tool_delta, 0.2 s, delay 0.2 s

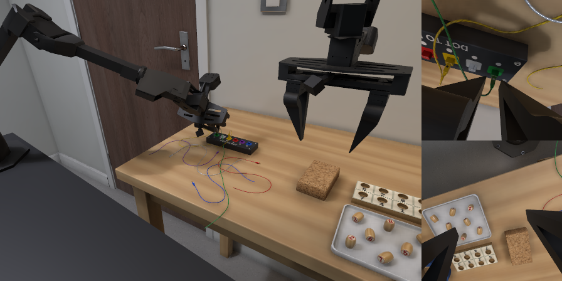R 162 176 340, 1 100 0, -81 1 59, 66. L 5 340 727, 39 74 55, -83 3 55, 14. Camera 383, -1 46 89, 100 2 0

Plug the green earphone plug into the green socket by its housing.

R500500500500500500500 L502505488499501500500
